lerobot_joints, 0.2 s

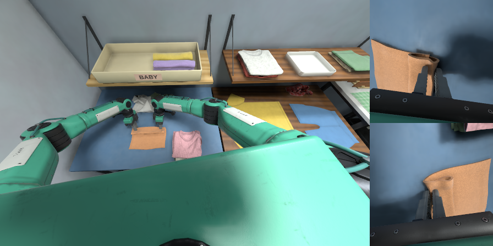R joints 55 -4 -88 42 81 -74 -36, 567 82 21, -30 13 -95, -94 13 32, 6. L joints 58 30 -91 59 85 -76 -69, 591 259 21, -31 -4 -95, 94 -16 -30, 14. Torso joints 793. Base. Camera 123 -10 807, 49 -9 -87, -18 -98 0
{"right_j1.pos": 55.4, "right_j2.pos": -4.4, "right_j3.pos": -88.0, "right_j4.pos": 41.8, "right_j5.pos": 81.3, "right_j6.pos": -73.9, "right_j7.pos": -36.3, "right_grip.pos": 5, "left_j1.pos": 57.9, "left_j2.pos": 29.7, "left_j3.pos": -90.9, "left_j4.pos": 59.1, "left_j5.pos": 85.2, "left_j6.pos": -75.7, "left_j7.pos": -69.2, "left_grip.pos": 13, "t1.pos": 792.7, "forward.pos": 0.0, "left.pos": 0.0, "turn_left.pos": 0.0}

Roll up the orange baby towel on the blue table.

{"right_j1.pos": 55.4, "right_j2.pos": -4.4, "right_j3.pos": -87.9, "right_j4.pos": 41.6, "right_j5.pos": 81.3, "right_j6.pos": -74.0, "right_j7.pos": -36.4, "right_grip.pos": 3, "left_j1.pos": 57.8, "left_j2.pos": 29.6, "left_j3.pos": -90.8, "left_j4.pos": 58.9, "left_j5.pos": 85.3, "left_j6.pos": -75.7, "left_j7.pos": -69.3, "left_grip.pos": 10, "t1.pos": 792.7, "forward.pos": 0.0, "left.pos": 0.0, "turn_left.pos": 0.0}
